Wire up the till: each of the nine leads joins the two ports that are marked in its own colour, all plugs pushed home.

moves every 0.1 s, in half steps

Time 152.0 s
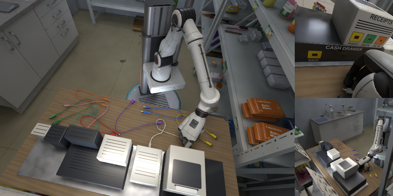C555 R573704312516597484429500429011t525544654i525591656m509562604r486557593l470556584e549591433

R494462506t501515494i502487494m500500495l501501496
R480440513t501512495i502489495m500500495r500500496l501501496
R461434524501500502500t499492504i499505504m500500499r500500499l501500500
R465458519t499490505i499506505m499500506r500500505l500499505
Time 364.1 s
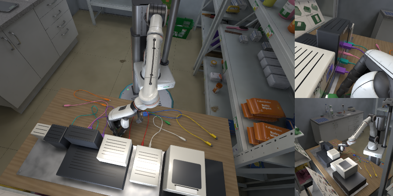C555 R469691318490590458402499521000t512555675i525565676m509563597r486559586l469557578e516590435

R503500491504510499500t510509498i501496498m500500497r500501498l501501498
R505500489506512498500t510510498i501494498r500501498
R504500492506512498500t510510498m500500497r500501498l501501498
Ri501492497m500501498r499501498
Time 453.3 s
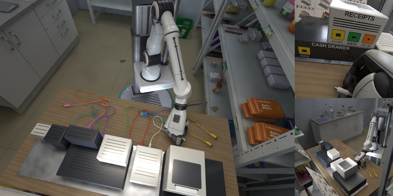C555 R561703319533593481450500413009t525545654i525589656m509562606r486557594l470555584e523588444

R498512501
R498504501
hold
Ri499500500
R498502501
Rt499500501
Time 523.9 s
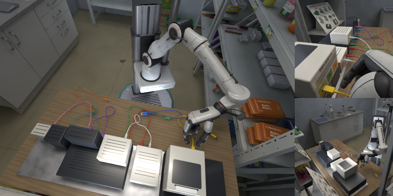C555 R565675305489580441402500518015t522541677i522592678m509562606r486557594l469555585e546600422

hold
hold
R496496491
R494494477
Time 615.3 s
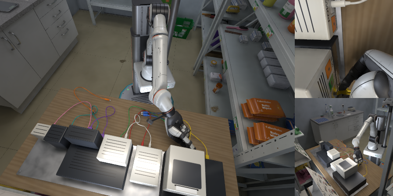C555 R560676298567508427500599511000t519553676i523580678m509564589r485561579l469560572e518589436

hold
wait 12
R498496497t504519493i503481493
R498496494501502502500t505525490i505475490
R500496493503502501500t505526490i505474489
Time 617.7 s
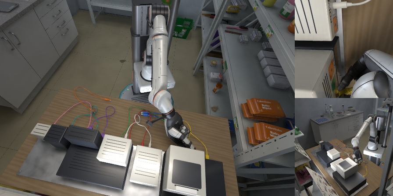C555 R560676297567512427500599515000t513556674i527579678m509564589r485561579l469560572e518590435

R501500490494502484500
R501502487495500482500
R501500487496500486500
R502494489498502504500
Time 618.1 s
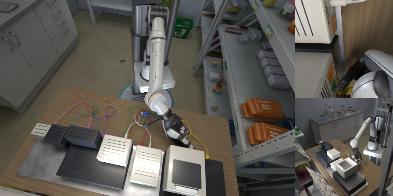C555 R559677296568503427510599513000t512557674i527579678m509564589r485561579l469560572e517591432

R502490489502502521500
R502488489502502518500
R502492489
hold
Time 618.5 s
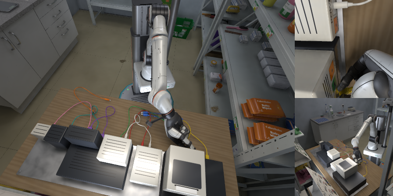C555 R560676296568510427500599514000t512557674i527579678m509564589r485561579l469560572e518590434

hold
R502494489498502508500
R501494487500502514500
R501492487499500517500
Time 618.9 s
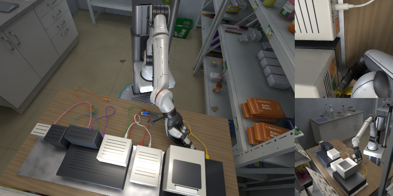C555 R560676296567515427493599515000t512557674i526579678m509564589r485561579l469560572e519590435

R501494487500502514500
R501498487498502497500
R499502488494502480500
R498502487494502480500
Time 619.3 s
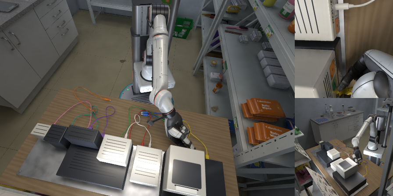C555 R559676296567513427496599514000t512557674i526579678m509564589r485561579l469560572e518590435

hold
hold
hold
hold
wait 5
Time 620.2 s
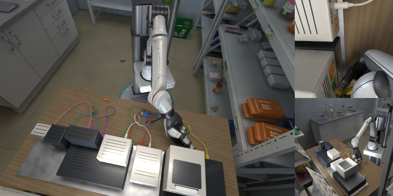C555 R559677296568510427500599513000t512557674i526579678m509564589r485561579l469560572e518590434

R501496494t511521493i501475489l500500501
R502498499t511511497i500484494m500499505r500498503l501499502
R501498502t510496501i498500498m499500507r500498506l502497507
R501498502t510489502i499510500m499498512r500497512l501497507
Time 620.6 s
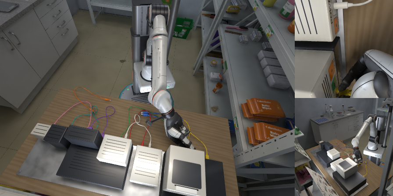C555 R559676296567509426500599512000t517552675i523581677m509563595r485559584l469557576e518590435

R501498502t509489502i498511500m500499506r500498511
R501498504t504491501i498510501m500500503l500500502
R500498507t502495501i499503501m500500503l501500502
Rm500500503l501500502
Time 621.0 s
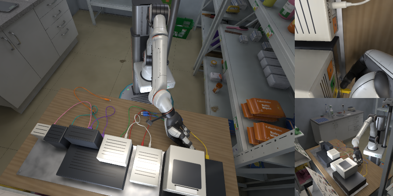C555 R560676297567509426500599512013t522542677i522591678m509562602r486557593l469556581e518590436

R501498504t499500500m500500503l500500502
Rt499502500m500500503l500500503
hold
R498498501
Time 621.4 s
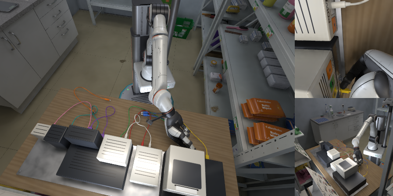C555 R560676297567509426500599512011t522543677i522590679m509562605r486557594l469556584e518590436

R497498502l501499501
R492498510
R488498518
R482498524
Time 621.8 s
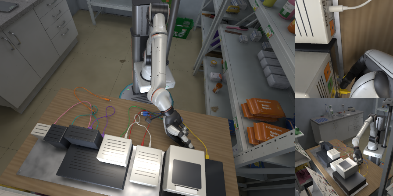C555 R558676299567509426500599512011t522543677i522590679m509562605r486557594l470555584e518589438

R478498529
R475498531
R475498531
R477500530
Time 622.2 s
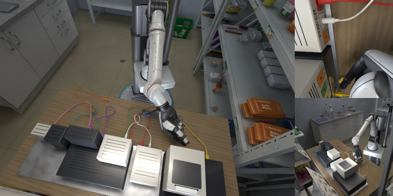C555 R553676306567509426500599512011t522543677i522590679m509562605r486557594l470555584e517588443

R477498530
R481498525
R488500518
hold
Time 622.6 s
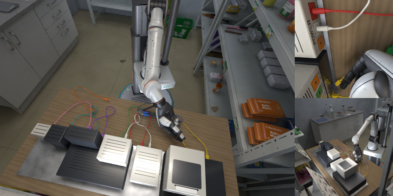C555 R550676311567509426500599512011t522543677i522590679m509562605r486557594l470555584e517587448

hold
R498498501
hold
hold
hold
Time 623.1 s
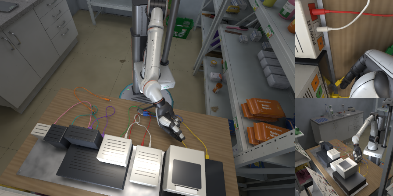C555 R549676311567509426500599512011t522543677i522590679m509562605r486557594l470555584e517587448

R503486515499500503500t500495500i500504500
R507474529500498507500t500490500i500510500
R509476528501492516500t500485500i500515500
R509486518503488527500t500483500i500517500
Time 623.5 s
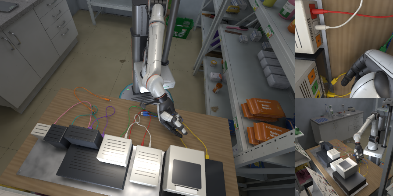C555 R551673315568513428494599512026t521534677i522599679m509562606r486557594l470555584e517587454

R510492508504488531500t500487500i500513500
R509494506503488534500
R509496506503486534500
R509496506503488534500
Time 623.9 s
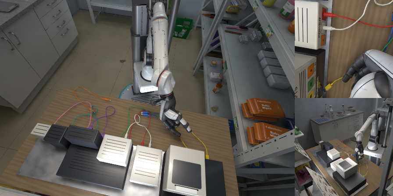C555 R553673317569534436466593513045t521521677i522612679m509562606r486557594l470555584e518586456

R509496503503488534500
R509496503504488531500
R509496503504488531500
R509498503503488534500
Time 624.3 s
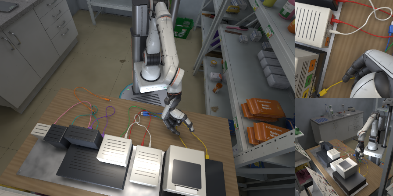C555 R554673319565550443447584512045t521521677i522612679m509562606r486557594l470555584e518587454

R509498503503488534500
R511498502502488532500
R511498502502486532500
R512500504503486534500
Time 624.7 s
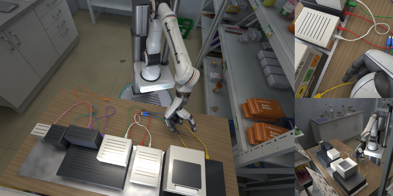C555 R556674320555568451424565506045t521521677i522612679m509562606r486557594l470555584e520587451

R512500504504488531500
R512500504504488531500
R512500504502488532500
R514500503502488532500
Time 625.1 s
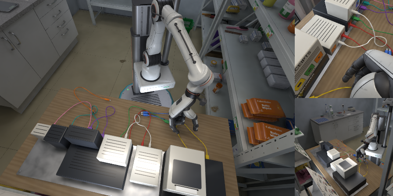C555 R558674321541581458411545500045t521521677i522612679m509562606r486557594l470555584e523588447

R512502504502488532500
R512502504502488532500
R513502506504488531500
R516502506504488531500
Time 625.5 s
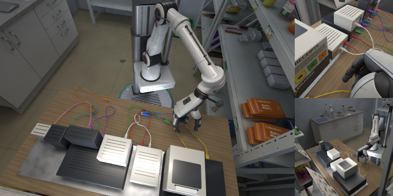C555 R560675322524590463403522492045t521521677i522612679m509562606r486557594l470555584e527589442

R517504508502488532500
R516504506501488531500
R513504506501490523500
R509504506501494516500
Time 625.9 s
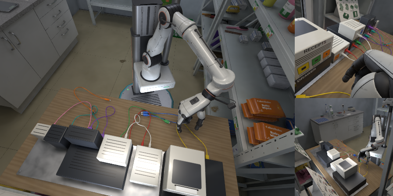C555 R563677323508594466401502484045t521521677i522612679m509562606r486557594l470555584e533590438

R503500505501498509500
hold
hold
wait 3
R496500501
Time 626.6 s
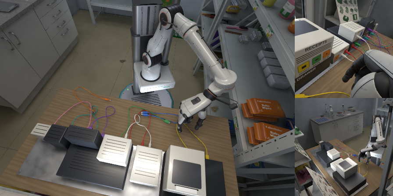C555 R563677323505594466401500483045t521521677i522612679m509562606r486557594l470555584e534591437

hold
hold
hold
Rt500499500i499502500
Rt500491501i499511501
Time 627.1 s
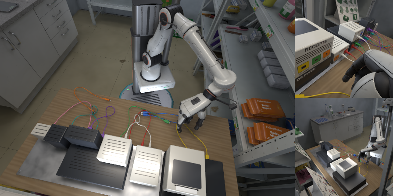C555 R563677323505594466401500483046t521520677i521614679m509562606r486557594l470555584e534591437

Rt500478501i499523501
Rt500469499i500526499
Rt500473497i501523496
hold
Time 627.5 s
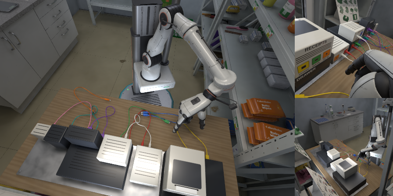C555 R563677323505594466401500483095t521487676i521644677m509562606r486557594l470555584e534591437

hold
hold
Ri500501500
hold
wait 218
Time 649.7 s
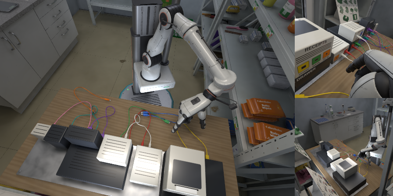C555 R563677323505594466401500483100t521484675i521649676m509562606r486557594l470555584e534591437

R490510499502490499500t500503501i500489502
R481522496503480501500t500509501i500484502
R473530496504474502500t500511501i500484501
R473532496504470502500t500511500i500488500
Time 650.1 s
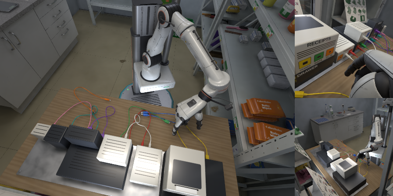C555 R560681322509595469404499471083t521493677i522633678m509562606r486557594l470555584e531590439

R472532494504466502500t500511500i500488500
R475530495504464502500t500513500i500487500
R475532495504464502500t500513500i500488500
R473534496504468502500t500512500i500488492
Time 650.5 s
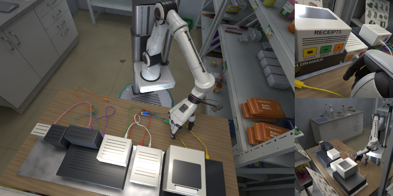C555 R555689321514596476415499447060t521508677i522617678m509562606r486557594l470555584e527588443

R478532496503476501500t500511500i500488485
R483526497503482501500t501510497i502488480
R490514499t500510492i502490487
Rt501511483i502490494
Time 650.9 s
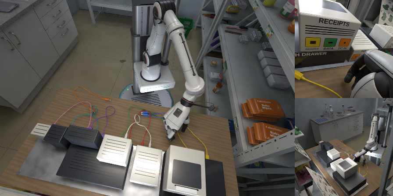C555 R552695321517597481423500436037t522522673i523600658m509562606r486557594l470555584e525588443

Rt500507485i501491499
Rt501507487i501489500
Rt502510494i501495500
Rt502510497i501495500
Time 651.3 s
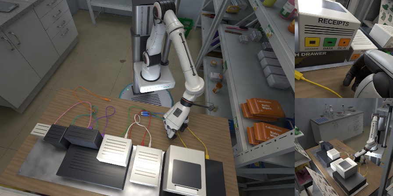C555 R552695321517597480423500436020t523534656i525588657m509562605r486557594l470555584e525588444

Rt501508499
Rt500505499
Rt500508500
Rt500500499i500497499m500500499
